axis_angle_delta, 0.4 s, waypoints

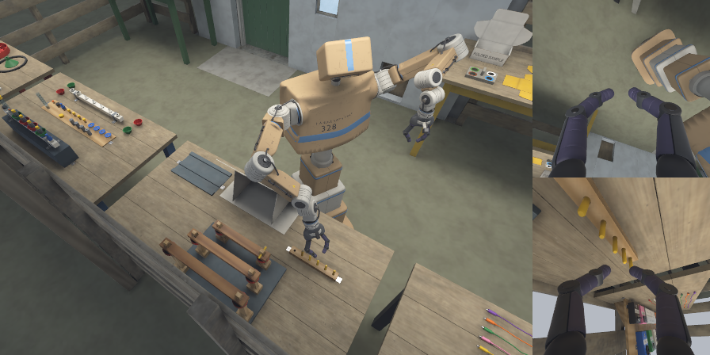R 510 -328 970, 48 5 -88, 2 100 7, 27, tips 0 -24 146, 0 20 147. L 308 262 1204, 2 4 -100, -53 -85 -5, 20, tips 0 19 146, 0 -18 147. Base. Camera 925 -723 2200, -57 23 -79, 42 91 -4

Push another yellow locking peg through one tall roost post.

right position: 3.3 0.9 -0.9; rotation: -0.12 -0.32 0.94 16.6; gripper: 1.4; thumb: 0.0 0.5 -0.1; index: 0.0 -0.5 -0.2
left position: 0.0 0.0 0.0; rotation: 0.07 1.00 0.02 0.1; gripper: 2.1; thumb: 0.0 0.0 0.0; index: 0.0 0.0 0.0
base: 0.0 0.0 0.0
